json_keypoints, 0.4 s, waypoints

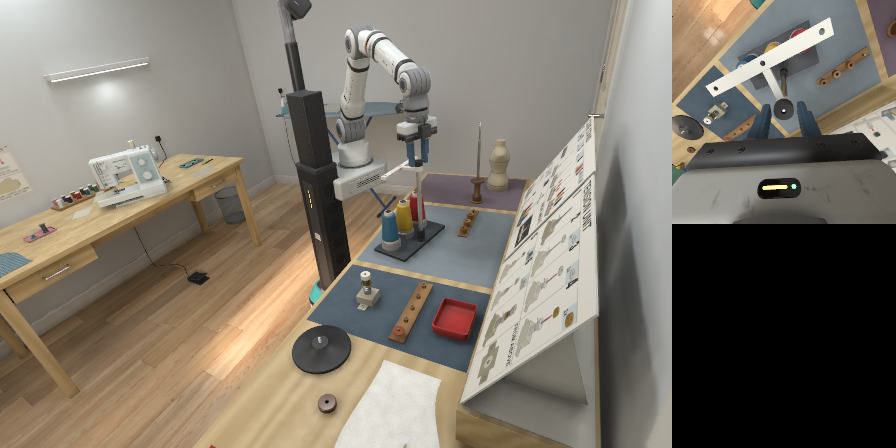R -107 -551 1097, 0 0 -100, 99 -14 0, 37. Base. Camera -870 -1289 1493, 45 75 -48, 80 -58 -15
{"arm": {"points": [-106.7, -550.8, 1217.3, -135.1, -547.1, 1097.3, -78.5, -555.3, 1097.3]}, "base": [0.0, 0.0, 0.000]}

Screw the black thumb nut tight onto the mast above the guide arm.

{"arm": {"points": [-107.5, -551.3, 1217.3, -127.5, -571.8, 1097.3, -87.0, -531.4, 1097.3]}}
